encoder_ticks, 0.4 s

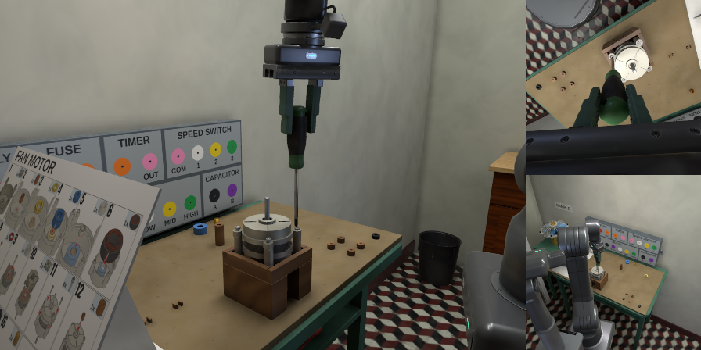R joints -19 12 96 -3 69 60, 442 49 316, 6 -4 -100, 64 77 1, 32. Torso joints 503. Base. Camera 243 608 381, 41 -88 -24, -91 -42 -1
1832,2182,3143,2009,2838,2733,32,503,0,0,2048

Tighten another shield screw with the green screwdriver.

1852,2176,3142,2043,2829,2201,24,503,0,0,2048
